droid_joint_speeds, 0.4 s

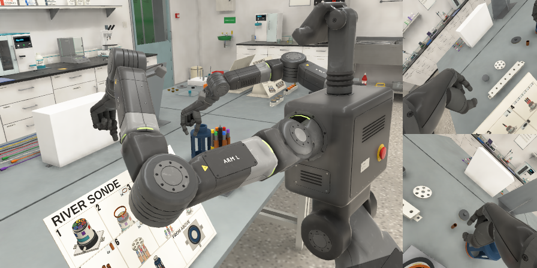R joints 109 18 -105 85 77 -53 55, 579 21 185, 0 6 -100, 93 36 2, 9, tips 15 29 124, 15 64 125, 6 43 74, -10 41 66, -22 39 60. L joints 141 89 -101 112 90 -90 22, 383 440 331, 0 0 -100, -100 0 0, 9, tips 15 -30 124, 15 -65 125, 6 -43 74, -10 -40 66, -22 -39 60. Torso joints 262. Base. Camera -345 830 626, 69 -64 -34, -69 -72 -3

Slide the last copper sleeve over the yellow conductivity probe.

[-0.37, -0.12, 0.11, -0.50, 0.37, 0.29, -1.25, 0.90, 0.000, 0.000, 0.000, 0.000, 0.000, 0.000, 0.000, 0.000, 0.000, 0.000, 0.000, 0.000, 0.000, 0.000, 0.000, 0.00, 0.00, 0.00, 0.00, 0.00, 0.00, 0.00, 0.90, 0.000, 0.000, 0.000, 0.000, 0.000, 0.000, 0.000, 0.000, 0.000, 0.000, 0.000, 0.000, 0.000, 0.000, 0.000, 0.000, 0.000, 0.000, 0.000]
